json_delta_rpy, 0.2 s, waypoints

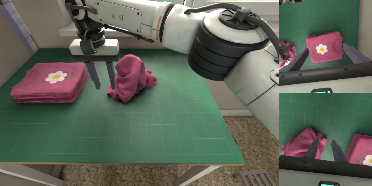R 495 126 825, -1 0 -100, 0 100 0, 46. L 489 374 978, 0 0 -100, 0 100 0, 128. Base. Head 0 48. Camera 149 0 1164, 67 0 -74, 0 -100 0

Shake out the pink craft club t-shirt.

{"right": {"position": {"x": 0.0, "y": 1.0, "z": -9.0}, "rotation": {"roll": 0.1, "pitch": 0.0, "yaw": 0.0}}, "left": {"position": {"x": -0.1, "y": -0.1, "z": 0.1}}, "base": {"forward": -0.1, "left": 0.0, "turn_left": 0.0}}
